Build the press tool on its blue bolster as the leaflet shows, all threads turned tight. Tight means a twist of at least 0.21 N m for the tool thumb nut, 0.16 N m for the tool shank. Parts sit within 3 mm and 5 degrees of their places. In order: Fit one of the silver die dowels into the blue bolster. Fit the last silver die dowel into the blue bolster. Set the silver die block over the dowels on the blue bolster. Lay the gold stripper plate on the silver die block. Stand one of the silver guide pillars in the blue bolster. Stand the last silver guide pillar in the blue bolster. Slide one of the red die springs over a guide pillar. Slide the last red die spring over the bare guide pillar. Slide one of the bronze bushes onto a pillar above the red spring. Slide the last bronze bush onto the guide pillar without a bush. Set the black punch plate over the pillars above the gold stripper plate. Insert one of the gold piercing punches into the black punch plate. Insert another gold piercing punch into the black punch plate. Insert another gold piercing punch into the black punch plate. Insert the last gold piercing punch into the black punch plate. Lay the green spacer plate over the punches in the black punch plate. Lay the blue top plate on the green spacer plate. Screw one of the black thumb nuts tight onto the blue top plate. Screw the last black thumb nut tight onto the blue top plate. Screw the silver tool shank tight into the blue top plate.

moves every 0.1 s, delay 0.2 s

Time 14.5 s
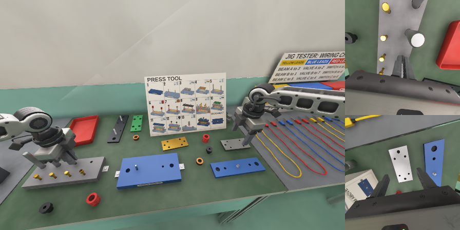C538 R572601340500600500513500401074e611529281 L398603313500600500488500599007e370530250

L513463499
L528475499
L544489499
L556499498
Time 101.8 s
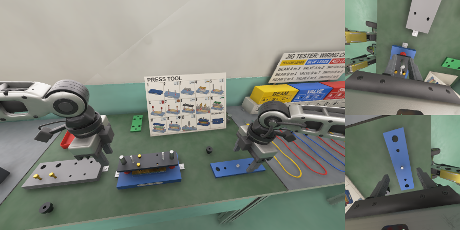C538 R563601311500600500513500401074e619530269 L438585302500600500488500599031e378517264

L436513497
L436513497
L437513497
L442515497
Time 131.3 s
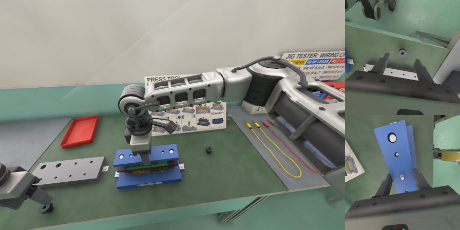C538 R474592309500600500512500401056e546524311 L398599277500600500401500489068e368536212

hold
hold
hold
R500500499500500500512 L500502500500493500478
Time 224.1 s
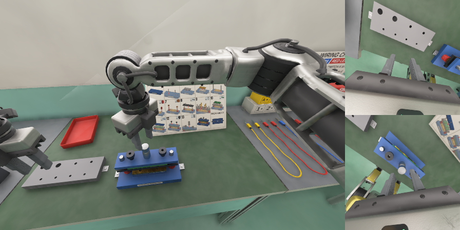C538 R474572309500600500548500588039e547517310 L401580292500600500596500529040e366529229

hold
hold
R500509500500500500497
R500519500
R499524500
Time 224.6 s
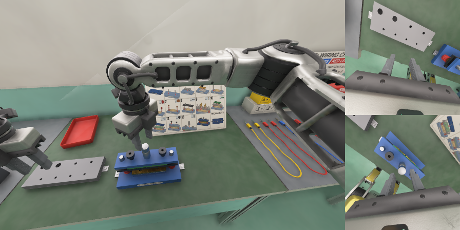C538 R475573309500600500548500588038e547518310 L401580292500600500596500529040e366529229

R499523499
R499518500
R500510500
R500504500
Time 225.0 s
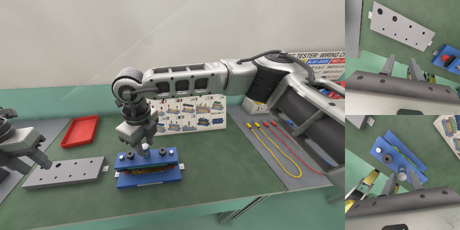C538 R474582308500600500548500588036e546523311 L401580292500600500596500529040e366529229

hold
hold
hold
R500500500500500500479
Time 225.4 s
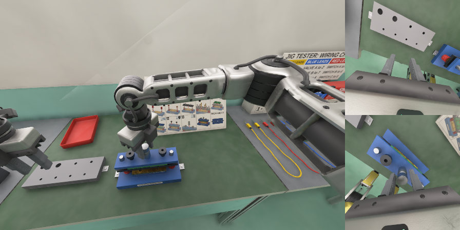C538 R474583308500600500548500588036e546523311 L401580292500600500596500529040e366529229

hold
hold
hold
R500500500500513500500
R500500500500534500500
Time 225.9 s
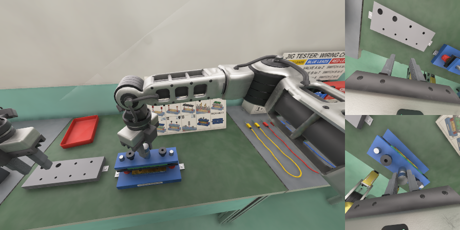C538 R474583308500600500548500588024e546523311 L401580292500600500596500529040e366529229

R500500500500550500500
R500500501500556500500
R500500501500556500500
R500500501500556500500
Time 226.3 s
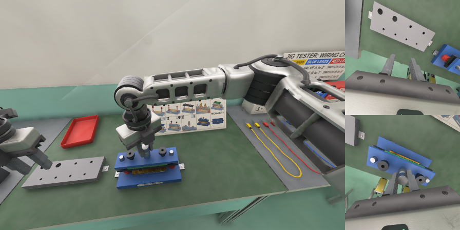C538 R474583308500600500586500551025e546522311 L401580292500600500596500529040e366529229

R500500500500556500500e499492499
R500500500500557500500
R501500500500557500500
R501500501500556500500
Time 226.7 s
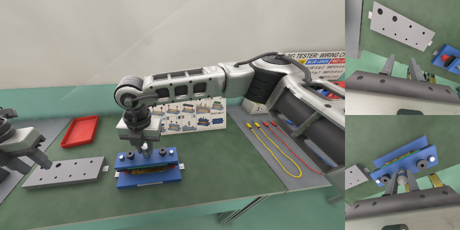C538 R474584308500600500592500462025e546520311 L401580292500600500596500529040e366529229

R501499501500556500500
R501499500501556500500
R501499500501556500500
R501499501500556500500
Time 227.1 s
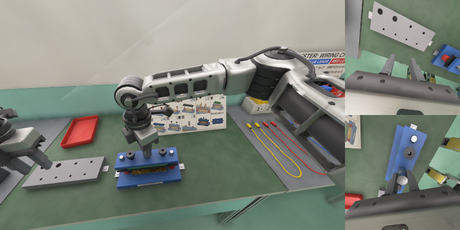C538 R474584308500600500535500406025e546518310 L401580292500600500596500529040e366529229

R501499501500557500500
R501499500500557500500
R501499500500556500500e498490498
R501499500500556500500
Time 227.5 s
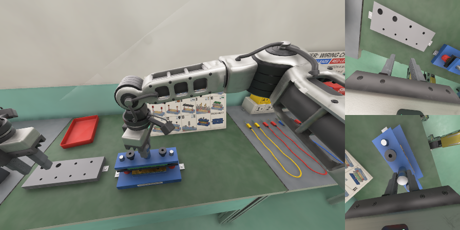C538 R474584309500600500454500411025e546517310 L401580292500600500596500529040e366529229

R501499500500556500500
R501499500500557500500
R501499500500557500500
R501499500500556500500
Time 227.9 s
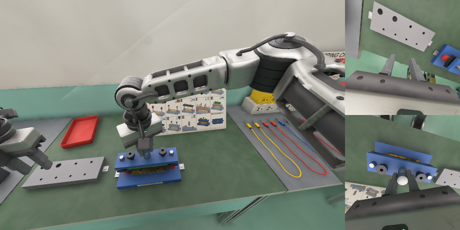C538 R474584309500600500407500464025e545513309 L401580292500600500596500529040e366529229

R500499500500556500500
R500499500500556500500
R500499500500556500500e495486495
R500499500500556500500
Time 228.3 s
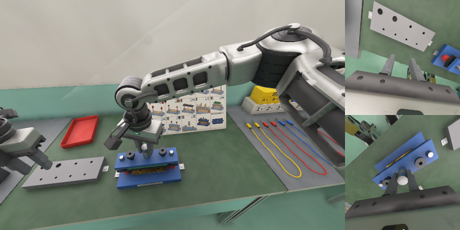C538 R474584309500600500415500553025e544510308 L401580292500600500596500529040e366529229

R500499500500544500500
R500499500500522500500
hold
R500499500500501500500
